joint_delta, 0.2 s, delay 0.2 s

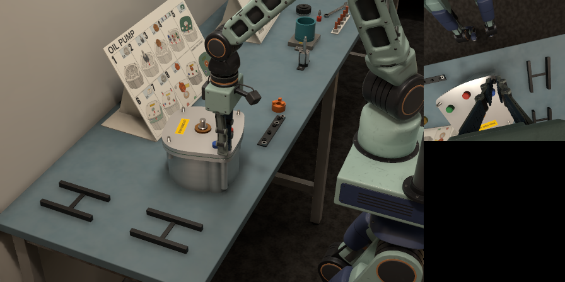R joints -59 22 -49 125 24 43 172, 392 103 153, 0 0 -100, -4 100 0, 12. Torso joints 387. Base. Camera -125 1283 1101, 34 -73 -59, -91 -42 -1

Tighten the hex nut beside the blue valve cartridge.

R343619286501675571512495 T501 B500500500
